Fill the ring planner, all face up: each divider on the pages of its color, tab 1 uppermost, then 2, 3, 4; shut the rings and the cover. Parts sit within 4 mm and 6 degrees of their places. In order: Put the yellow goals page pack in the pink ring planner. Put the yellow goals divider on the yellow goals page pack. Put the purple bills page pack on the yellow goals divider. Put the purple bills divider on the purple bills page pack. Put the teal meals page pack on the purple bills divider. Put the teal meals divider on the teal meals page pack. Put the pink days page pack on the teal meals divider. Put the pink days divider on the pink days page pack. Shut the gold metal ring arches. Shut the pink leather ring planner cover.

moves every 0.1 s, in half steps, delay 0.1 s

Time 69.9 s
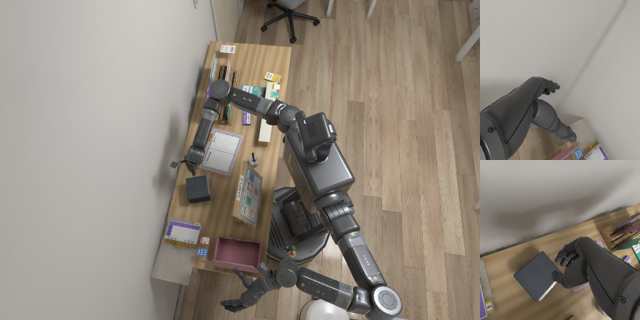C566 R415879404503594465451531582018t515530624i521564625m504563625r488564621l473566609e457810468 L470810264424558530535498594096t515512623i521394624m504394625r487393622l472396602e590789250

R519486620522468514500
R521484619522468514500
R520482617522468514500
R521480619524468513500
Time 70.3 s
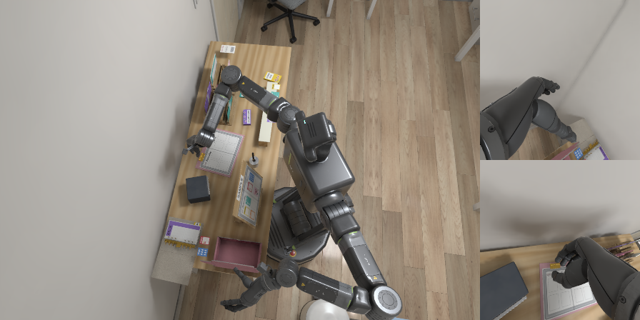C566 R419877428499598480432514572018t515530624i521564625m504563625r488564621l473566609e470810486 L470810264424558530535498594096t515512623i521394624m504394625r487393622l472396602e590789250

R518480618522470514500
R517482616521472512500
R517484616520472513500e618522564
R516486619519474511500e627526554
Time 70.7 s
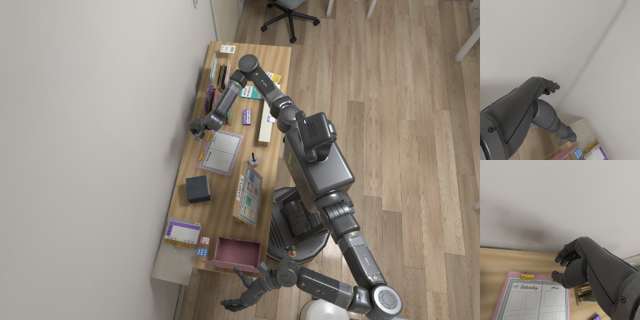C566 R422873452493600494418498558018t515530624i521564625m504563625r488564621l473566609e489811502 L470810264424558530535498594096t515512623i521394624m504394625r487393622l472396602e590789250

R517488621517474512500e629532541
R516488619516476510500e625526532
R515492617516476510500e617522521
R514496620516476510500e611514512
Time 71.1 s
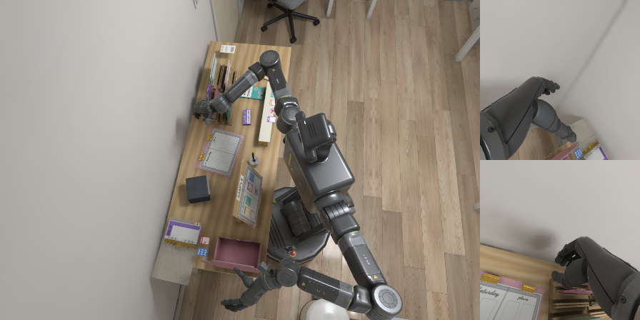C566 R425871476486599503410486542018t515530624i521564625m504563625r488564621l473566609e514816511 L470810264424558530535498594096t515512623i521394624m504394625r487393622l472396602e590790250

R514496620516476510500e600512504
R515498622513476509500
R513498621513478509500
R513502618513478509500
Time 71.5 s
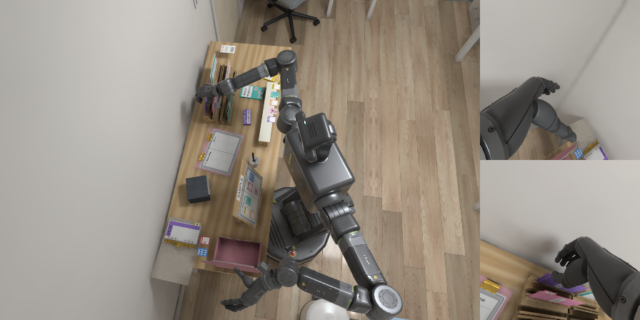C566 R427870500479597509406477525018t515530624i521564625m504563625r488564621l473566609e533819512 L470810264424558530535498594096t515512623i521394624m504394625r487393622l472396602e590790250

R511504604512480507500
R507510583510484506500e518480500
R503510552506490504500
R501506524
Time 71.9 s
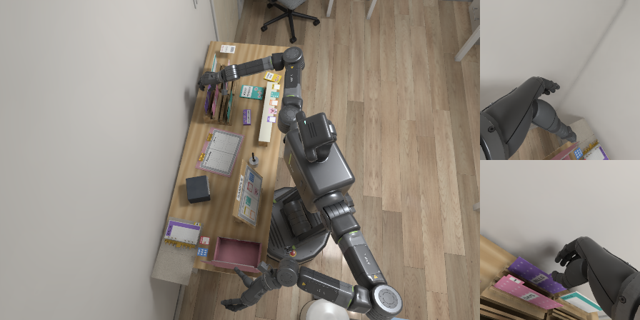C566 R429872519473595513405471511018t515530624i521564625m504563625r488564621l473566609e540814512 L470810264424558530535498594096t515512623i521394624m504394625r487393622l472396602e590790250

hold
hold
hold
hold
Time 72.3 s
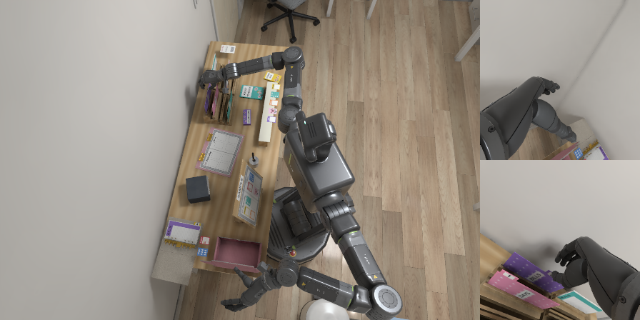C566 R429872521472595514405471510018t515530624i521564625m504563625r488564621l473566609e541813512 L470810264424558530535498594096t515512623i521394624m504394625r487393622l472396602e590790250

hold
R497498495
R496498493
hold
hold
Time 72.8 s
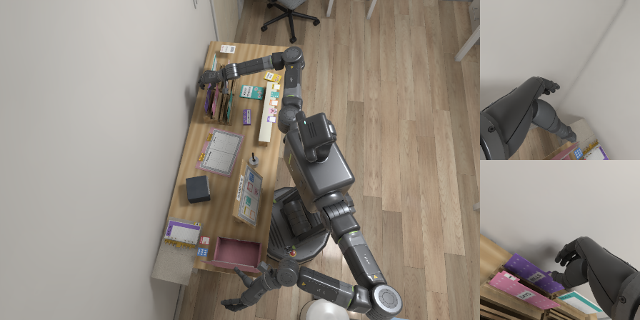C566 R429872521472595513405471510018t515530624i521564625m504563625r488564621l473566609e541813512 L470810264424558530535498594096t515512623i521394624m504394625r487393622l472396602e590790250

hold
R496518497
R496536497501498497500
R496546497
R496542497
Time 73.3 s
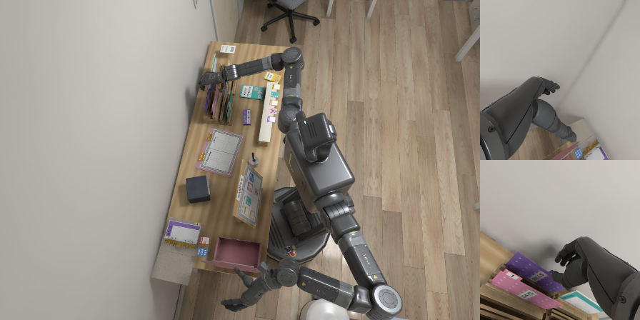C566 R429876520473595514405471510018t515530624i521564625m504563625r488564621l473566609e539814512 L470810264424558530535498594096t515512623i521394624m504394625r487393622l472396602e590790250

R498538496
R498534496t500503500i500498500m500498500r500498500l500498500
R499522498t500505500i500496500m500496500r500496500l500495500
R499510498i500496500m500496500
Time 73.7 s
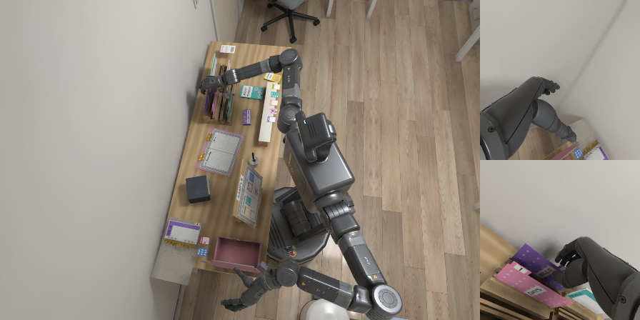C566 R428884520473595514405472509017t515531624i521563625m504563625r488563621l473566609e537817512 L470810264424558530535498594096t515512623i521394624m504394625r487393622l472396602e590790250

R499502498t500505500i500496500m500495500r500496500l500495500
Rt500504500i500496500m500495500r500496500l500495500
Rt500504500i500496500m500495500r500496500l500495500
Rt500504500i500495500m500495500r500496500l500495500
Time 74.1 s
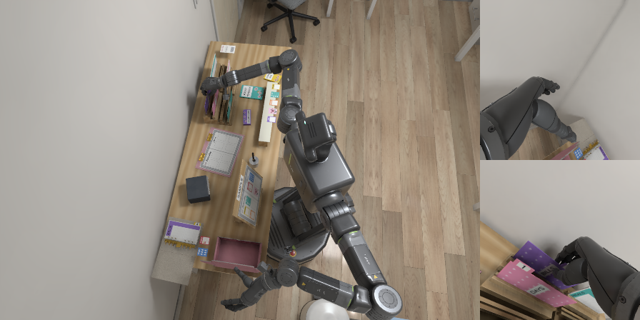C566 R428885520473595514405472509006t515537624i521558625m504557625r488558621l473559609e537818512 L470810264424558530535498594096t515512623i521394624m504394625r487393622l472396602e590790250

Rt500505500i500495500m500495500r500496500l500495500
R499494498t500503500i500495500m500498500r500496500
R499474498t500508497i499497499m500498499r500494500l500496500
R499452498t502524489i499490495m500495497r500498499e507478501
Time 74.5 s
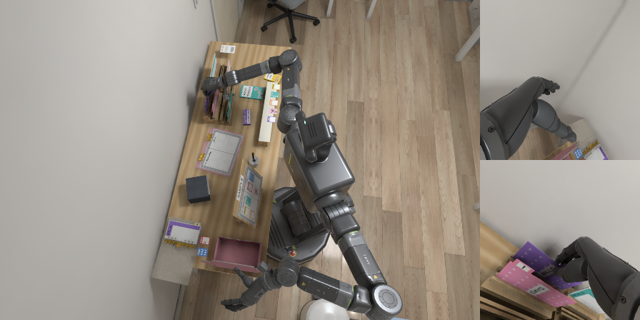C566 R428885520473595514405472509000t515539625i521553626m504553626r488554622l473553609e537818512 L470810264424558530535498594096t515512623i521394624m504394625r487393622l472396602e590790250

R499438498t505537480i498483491m501491495r501495498e512476501
R498440496t505538477i499482490m501490494r501493497e512480501
R498462496t505536479i497479490m501489494r501495498l500499500
R496484497499500498500i496479489
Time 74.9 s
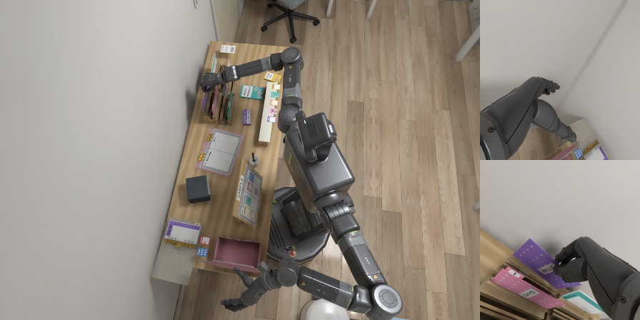C566 R429875520473595514405472510000t516543624i523553625m505552625r488552621l473551609e539814512 L470810264424558530535498594096t515512623i521394624m504394625r487393622l472396602e590789250

Rt504534480i499477489r500498499
R497498499i498476488
hold
R497492484500502500500
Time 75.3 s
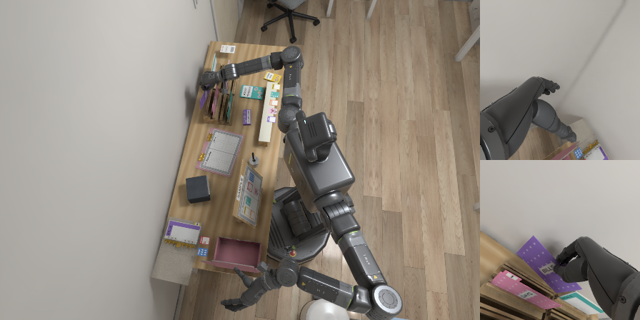C566 R428874520474596513404473510000t517543623i521554626m505552625r488549621l472550609e539813512 L470810264424558530535498594096t515512623i521394624m504394625r487393622l472396602e590789250

R492484461495506498500
R484478430491508495500
R477478402488512495500
R472482384486514494500
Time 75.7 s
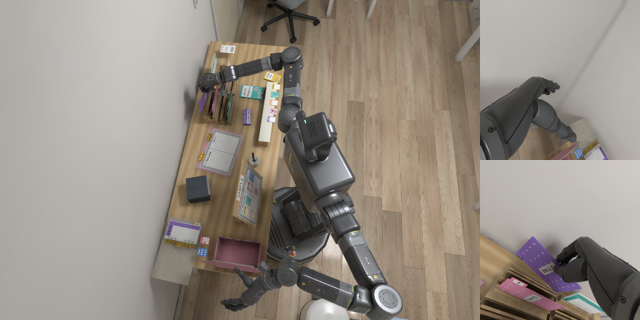C566 R427871514475596511404474514000t517543623i522554625m505552625r488550621l472550609e538814512 L470810264424558530535498594096t515512623i521394624m504394625r487393622l472396602e590789250

R473484377483516493500e445512502
R473488377482516491500e431508500
R475490381482516491500e425506497
R475492381482516491500
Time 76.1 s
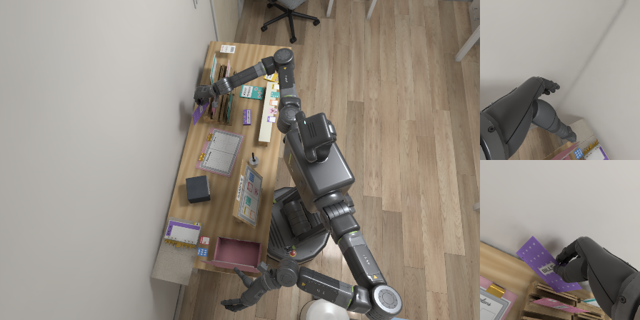C566 R423869491481598503405481526000t517543623i522554625m505552625r488550621l472550609e528816513 L470810264424558530535498594096t515512623i521394624m504394625r487393622l472396602e590790250

R474494379480516492500
R476500378480518490500
R476502378480518490500
R478506377479520488500t502534480
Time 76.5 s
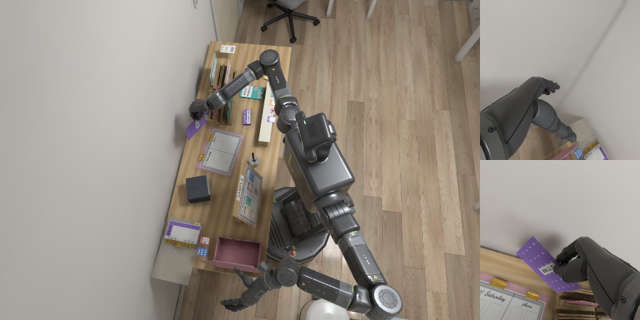C566 R419868467486599492408490538000t517543623i522554625m505552625r488550621l472550609e510815510 L470810264424558530535498594096t515512623i521394624m504394625r487393622l472396602e590790250

R479510379479520488500
R481514380476522487500
R483520384475524486500
R485522383472526485500e407488437
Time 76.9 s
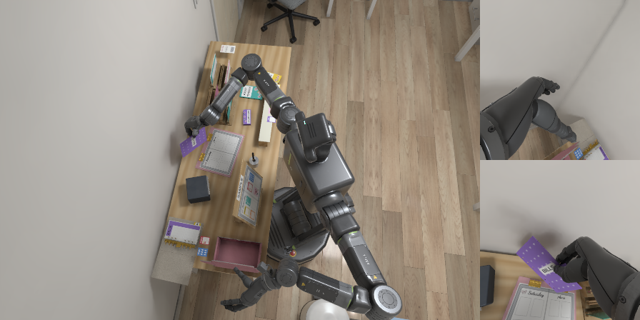C566 R415870443492598480414504551000t517543623i522554625m505552625r488550621l472550609e490812502 L470810264424558530535498594096t515512623i521394624m504394625r487393622l472396602e590790250

R486524385472526485500e414490433
R485522383472526485500e418496429
R485522383472526483500e425502425
R485518383472526483500e434508425
